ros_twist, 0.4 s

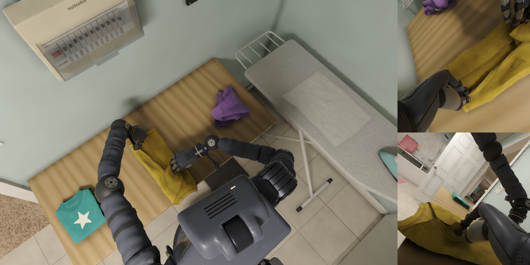R 388 -42 42, 10 58 -81, 14 80 59, 0, tips 15 37 125, 21 50 126, 8 49 126, -13 47 122, -28 48 110. L 617 22 26, 1 38 -93, 1 93 38, 0, tips 17 -37 125, 21 -51 126, 8 -49 127, -12 -47 122, -27 -49 109. Base. Camera 83 70 1266, 30 -24 -92, -63 -78 0

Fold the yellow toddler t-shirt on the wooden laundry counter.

right_twist: {linear: {x: 0.000, y: 0.025, z: -0.004}, angular: {x: 0.00, y: 0.00, z: 0.00}}
right_gripper: {position: 0.000}
right_thumb: {thumb_x: 0.000, thumb_y: 0.000, thumb_z: 0.000}
right_index: {index_x: 0.000, index_y: 0.000, index_z: 0.000}
right_middle: {middle_x: 0.000, middle_y: 0.000, middle_z: 0.000}
right_ring: {ring_x: 0.000, ring_y: 0.000, ring_z: 0.000}
right_little: {little_x: 0.000, little_y: 0.000, little_z: 0.000}
left_twist: {linear: {x: 0.000, y: 0.000, z: 0.000}, angular: {x: 0.00, y: 0.00, z: 0.00}}
left_gripper: {position: 0.000}
left_thumb: {thumb_x: 0.000, thumb_y: 0.000, thumb_z: 0.000}
left_index: {index_x: 0.000, index_y: 0.000, index_z: 0.000}
left_middle: {middle_x: 0.000, middle_y: 0.000, middle_z: 0.000}
left_ring: {ring_x: 0.000, ring_y: 0.000, ring_z: 0.000}
left_little: {little_x: 0.000, little_y: 0.000, little_z: 0.000}
cmd_vel: {linear: {x: 0.000, y: 0.000}, angular: {z: 0.000}}
